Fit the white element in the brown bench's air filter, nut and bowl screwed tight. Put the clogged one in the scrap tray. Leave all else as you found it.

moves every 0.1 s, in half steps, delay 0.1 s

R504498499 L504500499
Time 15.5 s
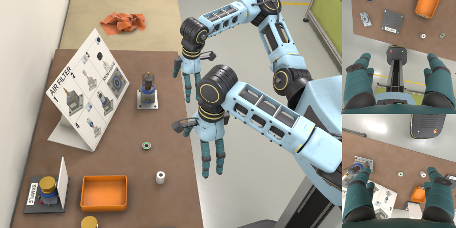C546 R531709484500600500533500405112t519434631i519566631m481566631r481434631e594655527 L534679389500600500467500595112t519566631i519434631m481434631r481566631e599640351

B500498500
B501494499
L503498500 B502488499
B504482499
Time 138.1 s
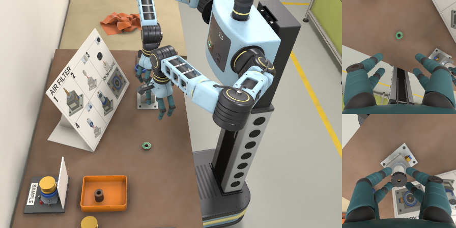C546 R497749537500600500463500407023t519480630i519520630m481519630r481482630e492676611 L508729475500600500450500586065t519541631i519460631m481460631r481540631e555666415

R501500502500436500500t500498501i500502501m500501501r500498501
Rt500499501i500502501r500497501
Ri500504502
hold
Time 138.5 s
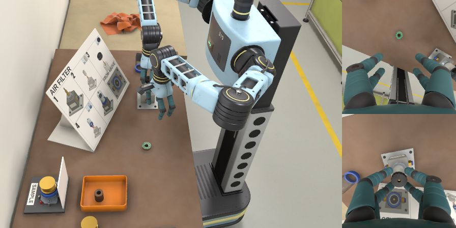C546 R497749537500600500490500400024t519480631i519520631m481519631r481481631e492676611 L508729475500600500450500586065t519541631i519460631m481460631r481540631e555666415

hold
R503498500500502500500t500501499i500499500
R503498500500504500500t500506498i500492498m500493498r500507498
R501498502500508500500t500505500i500495500m500496500r500504500
R501500502500518500500i500495500r500504500
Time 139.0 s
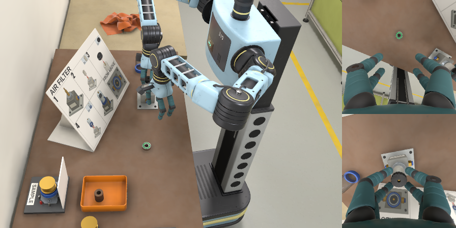C546 R497749537500600500490500401019t519483630i519518631m481518630r481482630e492676611 L508729475500600500450500586065t519541631i519460631m481460631r481540631e555666415

R501500502500556500500t499500500i500499500r500501500
R503500500500600500500t500505497i500490496m500491496r500510496
R501500502500634500500t500511495i500482492m500482492r500518492e500498497
R501500502500650500500t500514494i500478489m500478489r500522490
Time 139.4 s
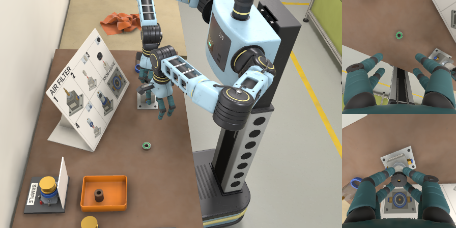C546 R497749537500600500457500410011t519486630i519513630m481514630r481486629e492676611 L508729475500600500450500586065t519541631i519460631m481460631r481540631e555666415

R501498502500656500500t500514494i500478488m500477488r500522489
R503498503500658500500t499512494m500479489
R504496502500660500500t499510496i500482491m500481491r500518491e500498500
R504496502500660500500t499508496i500484492m500484492r500516492
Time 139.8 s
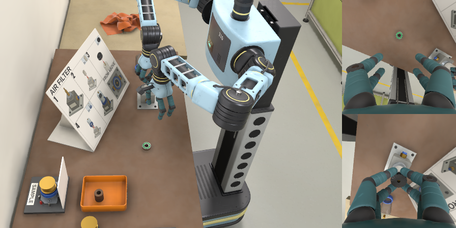C546 R497750537500600500404500473004t519490628i519510629m481512629r481489629e492676611 L508729475500600500450500586065t519541631i519460631m481460631r481540631e555666415

R504496502498660501500t499507497i500485493m500485493r500515493
R504498502500660503500t499506498i500486494m500486494r500514494
R504498502501660502500i500487494m500487494r500513494e499500496
R503498500500660500500t499506498
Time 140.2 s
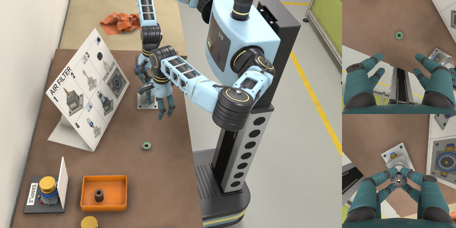C546 R497750537500600500412500548005t519489629i519511629m481512629r481488629e492676611 L508729475500600500450500586065t519541631i519460631m481460631r481540631e555666415

R503498500500660500500t499505497i500488494m500488494r500512494
R503498500498660501500t499505498i500489495m500488495r500511495e500496500
R503498500500658500500m500489495
R503498500500658500500i500488495m500487495r500512495
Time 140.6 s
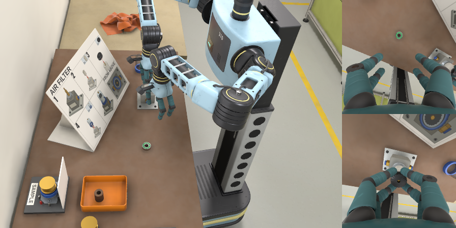C546 R497750537500600500492500600006t519489629i519511629m481512629r481488629e492676611 L508729475500600500450500586065t519541631i519460631m481460631r481540631e555666415

R503498500500660500500t500506497i500487494m500487494r500513494
R503498500500660500500e500496500
R503498500500660500500i500488494
R503498500500660500500
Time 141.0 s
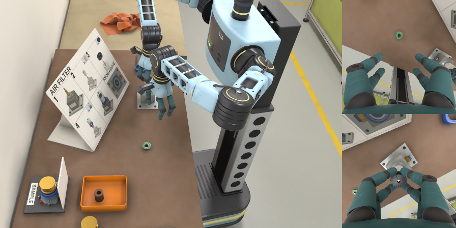C546 R497750537500600500571500570005t519489628i519510629m481512629r481488629e492676611 L508729475500600500450500586065t519541631i519460631m481460631r481540631e555666415

R503498500500660500500t499507497i500486493m500485493r500515493
R501498502500660500500i500485493
R501498502500660500500t499508497m500484493r500516493e500496500
R501498502500658500500
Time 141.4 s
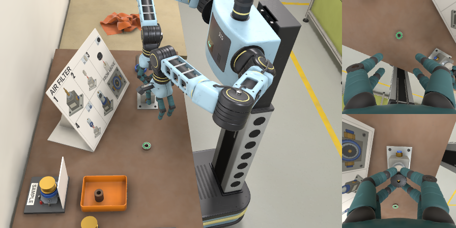C546 R497750537500600500599500490005t519489628i519510629m481512629r481488629e492676611 L508729475500600500450500586065t519541631i519460631m481460631r481540631e555666415

R501498502500658500500
R501498502500652500500t499507497i500486493m500485493r500515493
R501498502500610500500t499504499i500490496m500489496r500511496
R501498502500562500500t499497501i500501500m500499500r500501500
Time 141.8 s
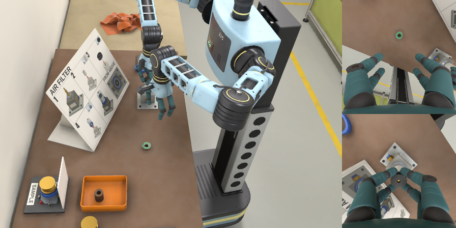C546 R497750537500600500558500419005t519489629i519510629m481512629r481488629e492676611 L508729475500600500450500586065t519541631i519460631m481460631r481540631e555666415

Rt499493503i500507502m500506502r500494502
R501498502500504500500t499491502i500510502m500508502r500491502
R501498502500496500500t500491502i500511502m500508501r500491501
R501500502500486500500t500492501i500510501m500508501r500491501
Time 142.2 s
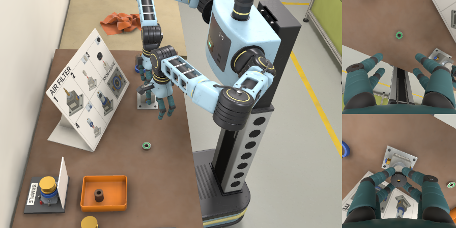C546 R497749537500600500543500410019t518482631i519517631m481518631r481482631e492676611 L508729475500600500450500586065t519541631i519460631m481460631r481540631e555666415

R501500502500448500500t500497500i500505500m500504500r500496500
R503500500500406500500i500501500r500499500e500496500
R503498500500374500500
R503498500500358500500
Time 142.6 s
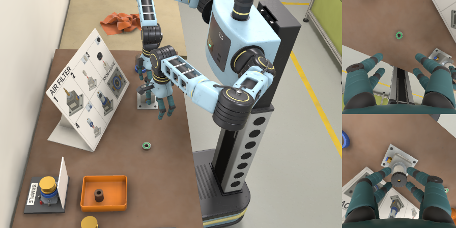C546 R497750537500600500569500428030t518477631i519523631m481523631r481477631e492676611 L508729475500600500450500586065t519541631i519460631m481460631r481540631e555666415

R501498502500354500500
R501500502500352500500e500500500
R501500502500350500500
R503500500500350500500
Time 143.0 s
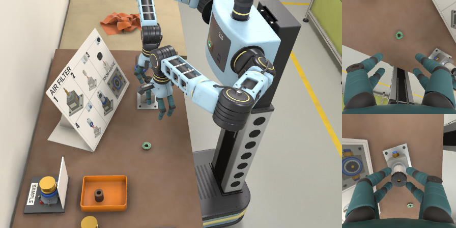C546 R497749537500600500599500489029t518477631i519522631m481523631r481477631e492676611 L508729475500600500450500586065t519541631i519460631m481460631r481540631e555666415

R503498500501350502500e499496496
R503498500501350502500
R501498502500350500500
R501500502500350500500
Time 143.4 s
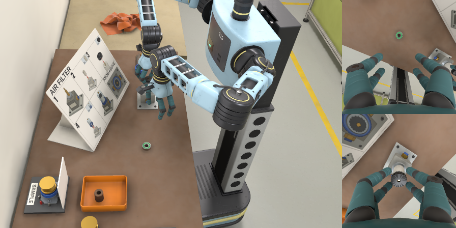C546 R497749537500600500568500573029t518477631i519522631m481523631r481477631e492676610 L508729475500600500450500586065t519541631i519460631m481460631r481540631e555666415

R501500502500352500500e500498500
R501500502500352500500
R503498500500350500500
R503498500500350500500
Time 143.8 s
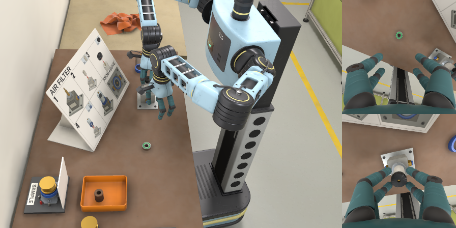C546 R497750537500600500493500600029t518477631i519522631m481523631r481477631e492676610 L508729475500600500450500586065t519541631i519460631m481460631r481540631e555666415

R501498502500350500500e500496500
R501500502500350500500
R501500502500350500500
R501500502500352500500
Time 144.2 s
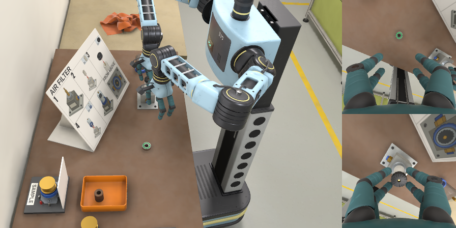C546 R497749537500600500422499562029t518477631i519522631m481523631r481477631e492676610 L508729475500600500450500586065t519541631i519460631m481460631r481540631e555666415

R501498502500352500500
R501498502500352500500t500501500i500498500m500498500r500502500e501498504
R503500500500350500500t500505499i500493498m500493498r500507498
R503500500500358500500t500501500i500499500m500499500r500501500
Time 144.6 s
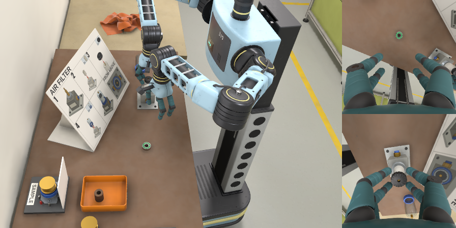C546 R497749537499600500401499485028t518478631i519522631m481522631r481478631e492676611 L508729475500600500450500586065t519541631i519460631m481460631r481540631e555666415

R503500500500396500500t500501500m500499500r500501500
R501498502500440500500i500502501
Rm500501500r500499500
hold
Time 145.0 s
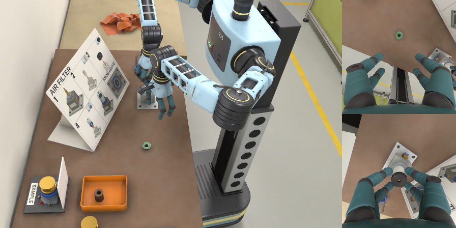C546 R497749537500600500423500436025t518479631i519520631m481520631r481480631e492676611 L508729475500600500450500586065t519541631i519460631m481460631r481540631e555666415

hold
R503500500
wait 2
R503500503
hold
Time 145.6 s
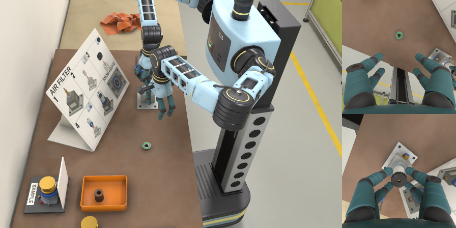C546 R497750537500600500425500434025t518479631i519521631m481521631r481479631e492676611 L508729475500600500450500586065t519541631i519460631m481460631r481540631e555666415

hold
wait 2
Rt500503499i500495498m500497499r500503499
Rt500508497i500486495m500488496r500512496
R501500502500502500500t500505500i500495500m500496500r500504500
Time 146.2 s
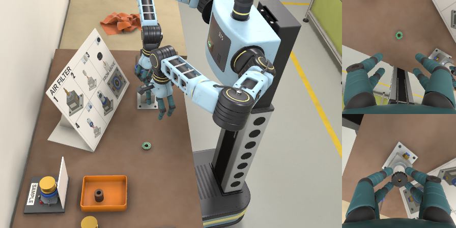C546 R497750537500600500424500434022t518481631i519519631m481520630r481480630e492676611 L508729475500600500450500586065t519541631i519460631m481460631r481540631e555666415

Ri500502501m500498501r500502501
R503500503500504500500t500498501i500499500m500501501r500499501
R503500503500504500500t500508496i500484493m500486494r500514494
R501500502500506500500t500515493i500474487m500476488r500524488
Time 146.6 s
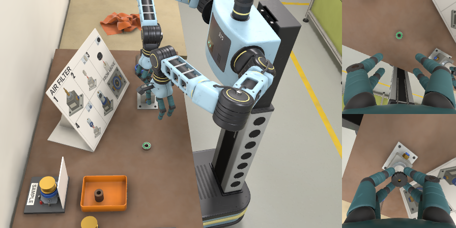C546 R497750537500600500423500436014t518485630i519516630m481514630r481486630e492676611 L508729475500600500450500586065t519541631i519460631m481460631r481540631e555666415

R503500500500512500500t500512495i500479491m500481492r500518492
R504498502500544500500t500512495i500477489m500482491r500517492e500494500
R504498502500578500500i500478489
R504498502500604500500t500512494i500477488m500481490r500518490
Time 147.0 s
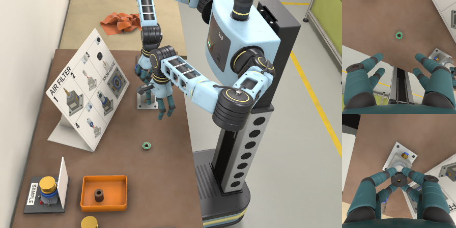C546 R497750537500600500412500452008t519488629i519513629m481510628r481490628e492676611 L508729475500600500450500586065t519541631i519460631m481460631r481540631e555666415

R504498502500618500500t500514493i500474485m500478487r500521488
R504498502500622500500t499516492i500471482m500475485r500524485
R504498502500624500500t499516492i500469481m500474484r500525485e500498503
R504498502500626500500m500475485
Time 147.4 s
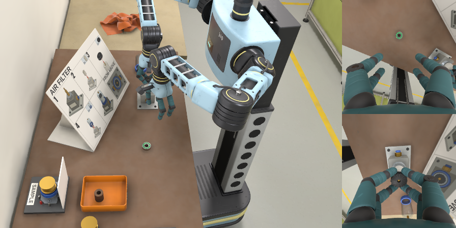C546 R497750537500600500400500506007t520489628i519512629m481509628r481491628e492676611 L508729475500600500450500586065t519541631i519460631m481460631r481540631e555666415

R504496502500626500500m500476485
R504496502500626500500i500471482
R503496500500626500500e500498503
R503498500500624500500
